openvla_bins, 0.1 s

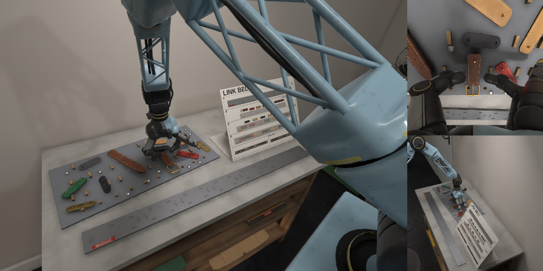R -152 74 884, 0 79 61, 81 -36 46, 35, tips 0 -30 158, 30 123 158, 0 28 160, -30 122 159. Camera 633, 6 -80 -59

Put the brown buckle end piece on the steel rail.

128 129 129 128 128 128 58 128 128 128 128 128 128 128 128 128 128 128 128
